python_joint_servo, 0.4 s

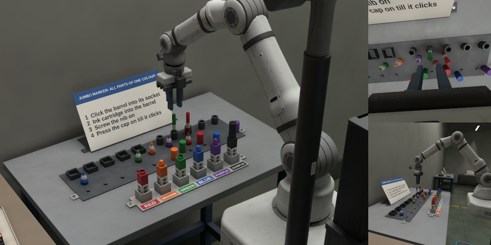R joints -5 35 90 0 56 0, 645 48 138, -1 0 -100, 7 -100 0, 26. Torso joints 490. Base. Camera -820 907 1036, 74 -45 -49, -52 -85 -1
arm.servo_j([-0.082, 0.614, 1.563, 0.000, 0.969, 0.007])
arm.gripper.move(0.026)
torso.move(0.490)
base.move(0.000, 0.000, 0.000)

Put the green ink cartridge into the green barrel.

arm.servo_j([-0.078, 0.656, 1.542, -0.002, 0.941, 0.003])
